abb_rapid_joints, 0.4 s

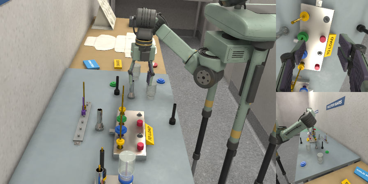R joints 51 117 -61 112 126 -103 -14, 581 96 207, 1 0 -100, -100 6 -1, 61. Torso joints 606. Base. Camera 883 1099 715, -25 -85 -47, -97 24 7
MoveAbsJ [51.3,116.6,-61.3,112.3,125.9,-102.8,-14.3], vmax, fine, tool0;
g_MoveTo 61.4;
Set_torso [606.2];
Set_base [0.0,0.0,0.0];

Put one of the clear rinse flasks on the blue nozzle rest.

MoveAbsJ [66.7,116.1,-55.8,119.7,130.7,-103.1,20.7], vmax, fine, tool0;
